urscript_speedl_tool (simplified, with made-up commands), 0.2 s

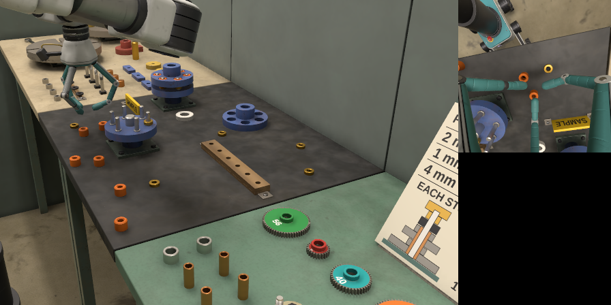R -354 490 1188, 0 100 -1, 21 1 98, 32, tips 0 -23 168, 19 11 167, -19 12 167. Base. Camera 524, 0 44 90, 100 -1 0

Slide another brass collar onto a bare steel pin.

speedl(in_tool([0.097, 0.039, 0.057, 0.01, 0.02, -0.43]), a=5)
rq_move(208)
set_thumb([0.000, 0.000, 0.000])
set_index([0.000, 0.000, 0.000])
set_middle([0.000, 0.000, 0.000])
set_base([0.000, 0.000, 0.00])
